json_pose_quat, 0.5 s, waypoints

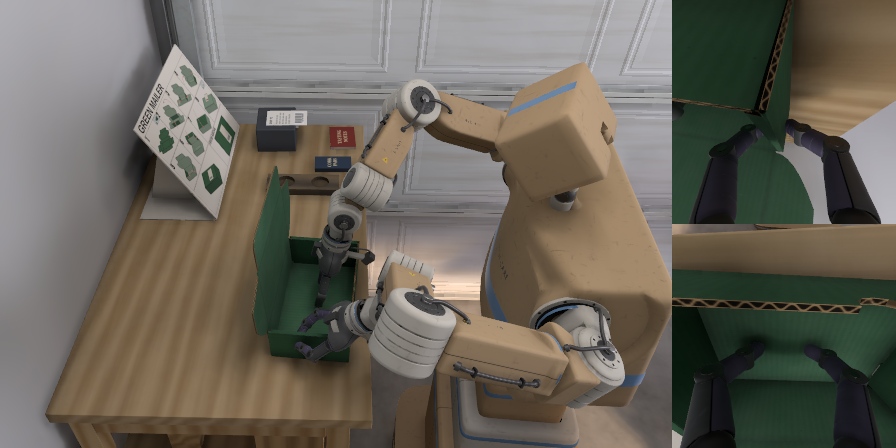R 460 -39 839, 22 0 -98, 0 100 0, 46, tips 0 -31 146, 0 31 147. L 477 129 877, 69 -14 -71, 0 98 -19, 12, tips 0 7 145, 0 -21 146. Base. Camera 352 833 1825, 6 -74 -67, -100 -9 1
{"right": {"position": [0.460, -0.039, 0.839], "rotation": [0.108, 0.000, 0.994, 0.002], "gripper": 0.046, "thumb": [0.000, -0.031, 0.146], "index": [0.000, 0.031, 0.147]}, "left": {"position": [0.477, 0.129, 0.877], "rotation": [0.371, -0.035, 0.923, -0.090], "gripper": 0.012, "thumb": [0.000, 0.007, 0.145], "index": [0.000, -0.021, 0.146]}, "base": [0.000, 0.000, 0.000]}

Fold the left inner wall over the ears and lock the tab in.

{"right": {"position": [0.460, -0.040, 0.831], "rotation": [0.107, -0.003, 0.994, 0.001], "gripper": 0.059, "thumb": [0.000, -0.039, 0.148], "index": [0.000, 0.037, 0.148]}, "left": {"position": [0.478, 0.123, 0.862], "rotation": [0.361, 0.006, 0.933, -0.003], "gripper": 0.050, "thumb": [0.000, 0.032, 0.146], "index": [0.000, -0.036, 0.147]}}
